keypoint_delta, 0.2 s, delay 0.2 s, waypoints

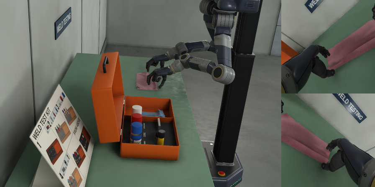R 140 807 2229, -30 95 0, -95 -30 0, 54, tips 15 12 124, 23 82 125, 7 82 125, -10 40 66, -21 39 59. L 141 807 2001, -30 95 0, 95 30 0, 54, tips 15 -12 124, 24 -81 126, 6 -82 126, -10 -41 66, -21 -40 59. Base. Camera 837, 3 40 92, 100 -7 0

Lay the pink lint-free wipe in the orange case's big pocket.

R502498500504501500496499500t500500500i500500500m500500500r500500500l501500500 L503498500502502501494498499t500501500i500500500m499500500r500500500l500500500 B500500500
